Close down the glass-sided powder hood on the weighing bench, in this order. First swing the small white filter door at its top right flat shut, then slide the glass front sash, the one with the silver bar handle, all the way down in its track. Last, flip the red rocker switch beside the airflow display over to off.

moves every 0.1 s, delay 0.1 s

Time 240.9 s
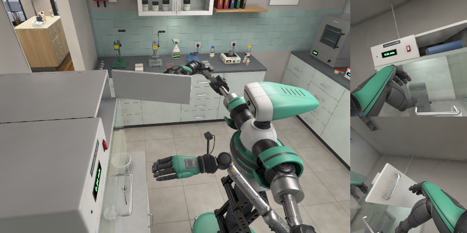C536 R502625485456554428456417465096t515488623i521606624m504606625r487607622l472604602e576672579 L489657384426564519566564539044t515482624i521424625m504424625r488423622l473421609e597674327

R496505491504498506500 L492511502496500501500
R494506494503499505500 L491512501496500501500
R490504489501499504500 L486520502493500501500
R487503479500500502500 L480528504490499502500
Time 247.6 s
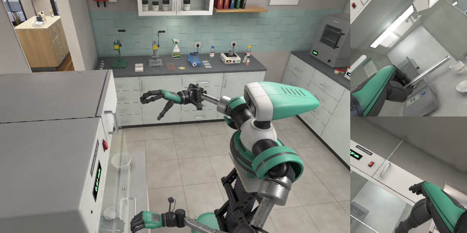C536 R477636450422553466448416487096t515488623i521606624m504606625r488607621l472604602e534670547 L456757386420559490558581507000t515456623i521448625m503453624r488446621l472441609e571712347

hold
Lt505470483m502509495r500502499
hold
hold
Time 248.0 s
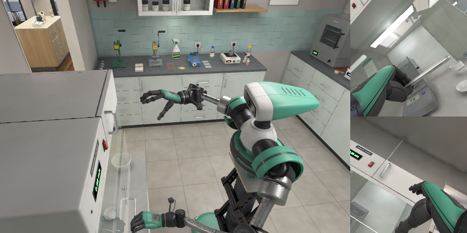C536 R477636450422553466448416487096t515488623i521606624m504606625r488607621l472604602e534670547 L456757386420559490558581506000t515455623i521447625m504453624r487446620l472440609e571712347

L502501500t502481491i499513494m500505497r500501500l501503499
L502500500t500497499i500502499m500501499r501500500l500501500
L502499501t500501500i499499500m500499500r500499500l500499500
L502497501t500501500i499499500m500499500r500498500l499498500
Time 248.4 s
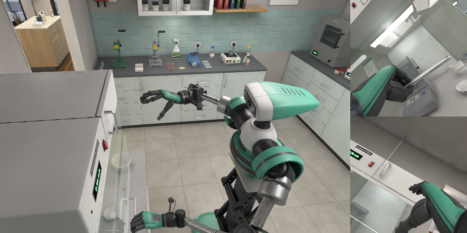C536 R477636450422553466448416487096t515488623i521606624m504606625r488607621l472604602e534670547 L456757386420559490558581507000t516457623i522446625m504452624r488446621l473440610e571712347

L502496501t500502500i499499500m500498500r500498500l500498500
L501495500t499502500i500498500m500498500r500497500l500498500
L501495500t499509500i500493499m500489499r500492500l500494500
L501495500t499517501i500488500m500482500r500487500l500492500
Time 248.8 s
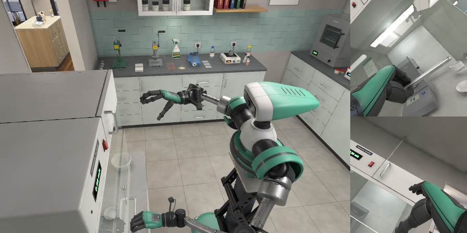C536 R477636450422553466448416487096t515488623i521606624m504606625r488607621l472604602e534670547 L456756386420559490559581507000t515460623i521444626m504449625r488443621l473437610e572712347

L502496501t500525500i500484500m500479500r500483501l501489500
L503496501t500521500i500483500m500481501r500482501l500487500
L507494501t500512500i500488500m500487501l500488499
L513489501t500503501r500495500l499493499
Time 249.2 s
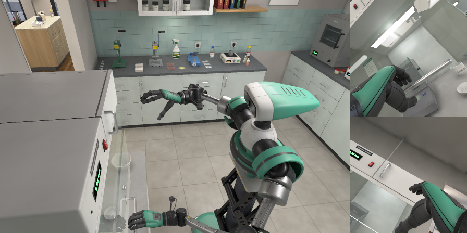C536 R477636450422553466448416487096t515488623i521606624m504606625r488607621l472604602e534670547 L458754387420559490558581507048t515486624i521423625m504423625r487420622l473421610e573711345

L522480502
L528470503500499501500e516484481
L528461502500499502500
L524454500501499503500
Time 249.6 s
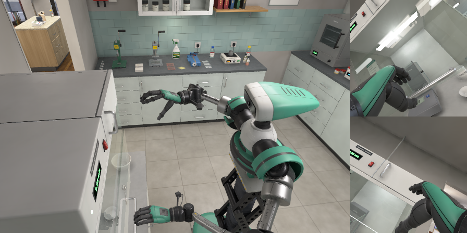C536 R477636450422553466448416487096t515488623i521606624m504606625r488607621l472604602e534670547 L467745387419558490558581508050t515486625i521421625m504421625r487420622l473418609e577707340

L518449497502499504500
L513447496502499505500
L510446496502499505500e511479489
L508446496502499505500
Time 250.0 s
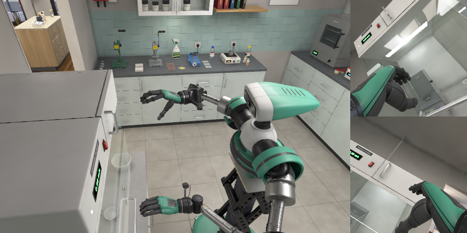C536 R477636450422553466448416487096t515488623i521606624m504606625r488607621l472604602e534670547 L474723386416553490553584511050t515486625i521421625m504421625r487420622l473418609e584700334

L506446496503499506500
L504447496503499507500
L503446496503498508500
L501446497503498508500
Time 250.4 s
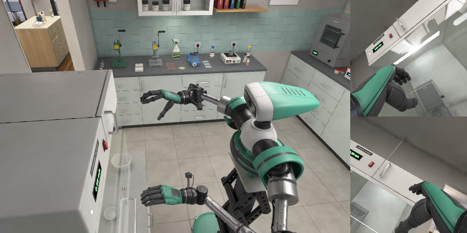C536 R477636450422553466448416487096t515488623i521606624m504606625r488607621l472604602e534670547 L476700384412546490545588515050t515486625i521421625m504421625r487420622l473418609e588693331

L500446497503498508500e496486499
L498446497503498508500
L497445497503498508500
L495446496503498507500
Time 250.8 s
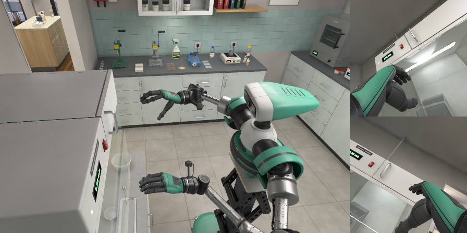C536 R477636450422553466448416487096t515488623i521606624m504606625r488607621l472604602e534670547 L475678383408537490534592520050t515486625i521421625m504421625r487420622l473418609e587688330

L494446496502499506500
L493447496502499505500
L492447495502499505500e487487504
L490446495502499505500e485485505
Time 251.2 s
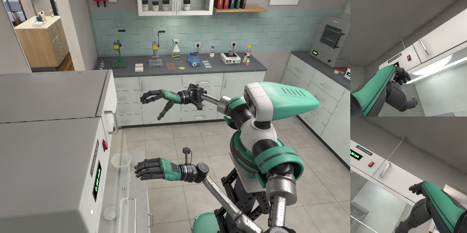C536 R477636450422553466448416487096t515488623i521606624m504606625r488607621l472604602e534670547 L472655381405530489526593524050t515486625i521421625m504421625r487420622l473418609e582684331

L489446495501499505500e483484507
L489448495502499505500
L490450495502499504500
L491455496501499503500
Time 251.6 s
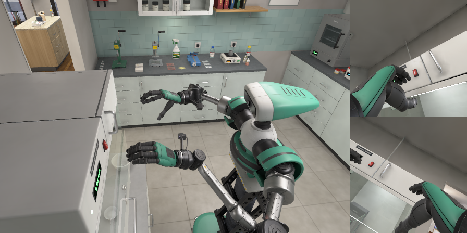C536 R477636450422553466448416487096t515488623i521606624m504606625r488607621l472604602e534670547 L467632379404524488520594527050t515486625i521421625m504421625r487420622l473418609e575678334

L493466496
L495478497500500502500
L498489499
L500496499
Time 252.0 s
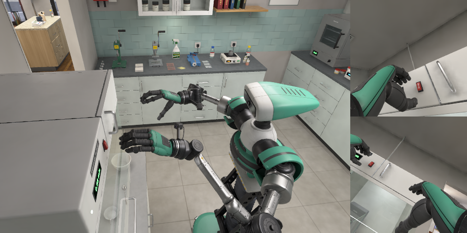C536 R477636450422553466448416487096t515488623i521606624m504606625r488607621l472604602e534670547 L464619378403521488517595528050t515486625i521421625m504421625r487420622l473418609e569674338

hold
hold
hold
L500500501
L501500501
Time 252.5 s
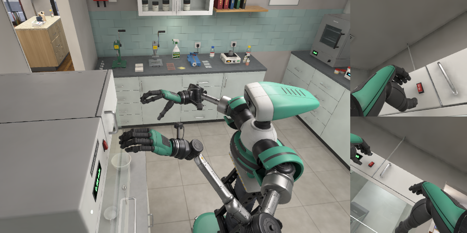C536 R477636450422553466448416487096t515488623i521606624m504606625r488607621l472604602e534670547 L464619378403521488517595528050t515486625i521421625m504421625r487420622l473418609e570674338

L501500502
L501500501
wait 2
Lt505498500i500496500m500499500
Lt529485498i501481498m500488502r500496500l500499500
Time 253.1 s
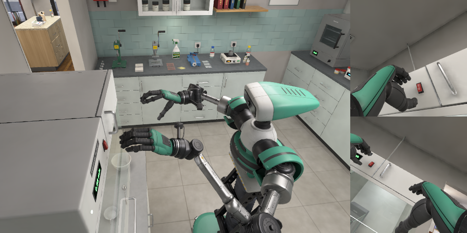C536 R477636450422553466448416487096t515488623i521606624m504606625r488607621l472604602e534670547 L465619378403521488517595528050t515486625i521421625m504421625r487420622l473418609e569674338

Lt549462486i503460491m500462499r499483500l497491498
Lt548441469i505446476m500442487r497460494l493478493
Lt521432456i504458475m501444477r496448482l491473487
Lt492444460m501465479r497461481l491472481
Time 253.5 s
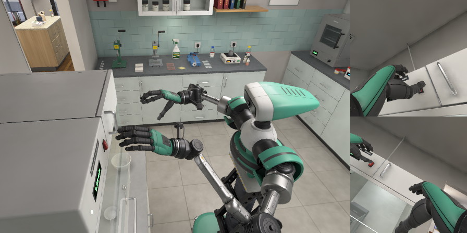C536 R477636450422553466448416487096t515488623i521606624m504606625r488607621l472604602e534670547 L465619378403521488517595528055t564452613i524381617m504383625r486400622l469408607e569674338

Lt482468477i501491491m501486489r498481487l494481484
Lt489490493i499500501m500498498l497490491
Lt497506506i494520517m499522515r500508506l499498498
Lt495522513i490552530m499569519r502548517l502517512
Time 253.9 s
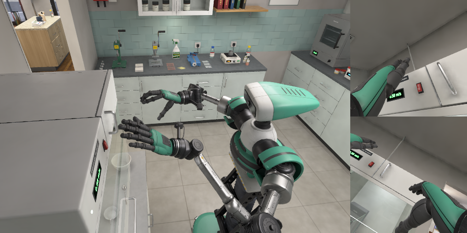C536 R477636450422553466448416487096t515488623i521606624m504606625r488607621l472604602e534670547 L465619378403521488517595528029t558397574i526358598m504349605r483361604l461379587e569674338

Lt485535513i492581523m501598487r505588495l510561512
Lt472543502i497572508m502578457r507584458l516578483
Lt472537496i501543498m503537452r506547451l513558461
Lt481524494m501508475l509521465
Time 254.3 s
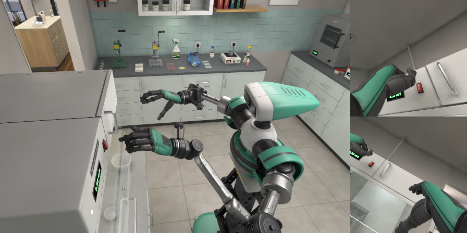C536 R477636450422553466448416487096t515488623i521606624m504606625r488607621l472604602e534670547 L465619378403521488517595528000t542430588i516435628m505448600r488449600l468440599e569674338

Lt490512497i500504499r500501492l503503486
Lt496502497i500502499m500501498r500500494l501500494
L498500500t499501499i500503499
L492501499t499501498
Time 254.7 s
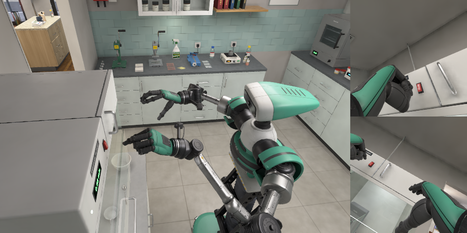C536 R477636450422553466448416487096t515488623i521606624m504606625r488607621l472604602e534670547 L465619378403521488517595528000t523455582i517451625m506456575r490460568l477461562e569674338

L485503498l500500499e493499505
L479504497e490499507
L478503497t499500499e489500508
L480503497t499500500e489501508
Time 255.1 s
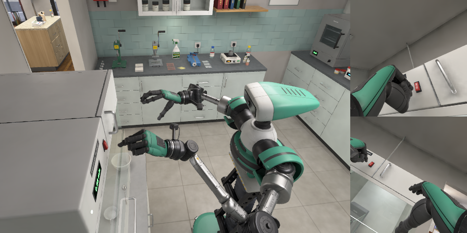C536 R477636450422553466448416487096t515488623i521606624m504606625r488607621l472604602e534670547 L459621377403521488517595528000t522456580i517453624m506457574r490460566l478461560e567674339

L484504498e491500507
L489503498
L493503499
L492505499
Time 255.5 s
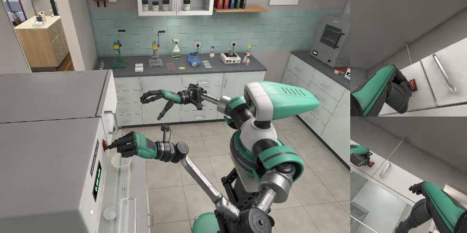C536 R477636450422553466448416487096t515488623i521606624m504606625r488607621l472604602e534670547 L452622376403521488517595528000t521456580i517454624m506457574r490460566l477461560e564674342

L490507498
L488509498501499499500i500497501
L487510498
hold
